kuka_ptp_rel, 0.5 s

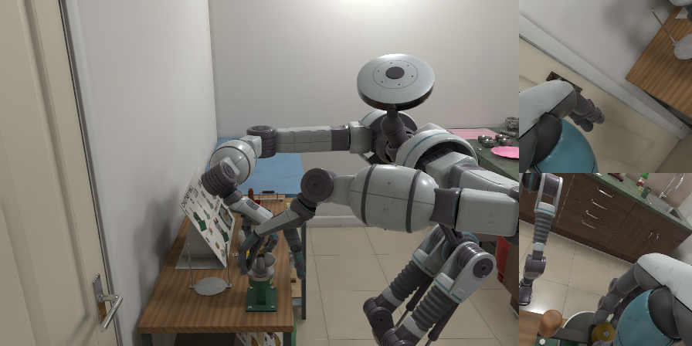R joints 119 11 -89 81 126 -87 -82, 631 160 1002, 0 -2 -100, -88 48 -1, 21, tips 22 37 153, 34 77 154, 9 80 154. L joints 5 99 30 123 -103 58 -166, 633 430 1078, 10 25 -96, -91 42 1, 119, tips 22 13 151, 30 -130 153, 6 -130 155. Torso joints 418. Base. Camera 791 1395 1683, -13 -93 -33, -99 15 -3

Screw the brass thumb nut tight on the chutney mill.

R: PTP_REL {A1 6.82, A2 10.05, A3 -8.75, A4 17.48, A5 -13.97, A6 32.58, A7 50.50}
R: GRIP(5.9)
R: SET_thumb({thumb_x 0.1, thumb_y 4.5, thumb_z -2.2})
R: SET_index({index_x -0.6, index_y -2.4, index_z -1.2})
R: SET_middle({middle_x -1.0, middle_y -2.1, middle_z -1.2})
L: PTP_REL {A1 -0.10, A2 0.08, A3 -0.05, A4 -0.07, A5 -0.01, A6 -0.13, A7 0.01}
L: GRIP(118.4)
